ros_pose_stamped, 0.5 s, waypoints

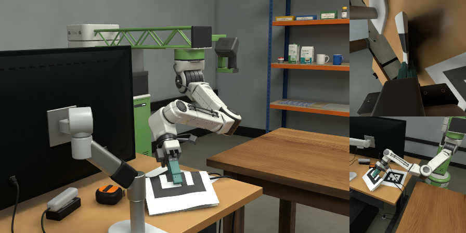R 725 -574 806, 59 -38 -71, -60 38 -70, 6. Camera 1476 -1463 1250, -63 75 -20, 76 64 -2
pose: {position: {x: 0.7246, y: -0.5738, z: 0.8058}, orientation: {x: -0.446, y: 0.810, z: -0.333, w: 0.183}}
gripper: {position: 0.0060}

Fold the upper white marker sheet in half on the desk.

pose: {position: {x: 0.7032, y: -0.5603, z: 0.7603}, orientation: {x: -0.438, y: 0.796, z: -0.366, w: 0.202}}
gripper: {position: 0.0043}
